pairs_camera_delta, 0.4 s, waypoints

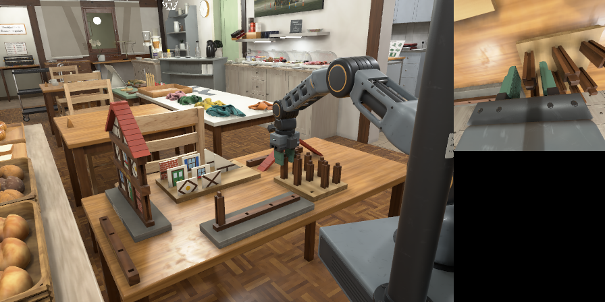R 209 31 1173, 3 94 34, 85 -21 49, 37. Base. Camera 521, -4 -94 -33

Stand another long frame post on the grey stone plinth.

position x=+0 y=+1 z=+0 grip=-37
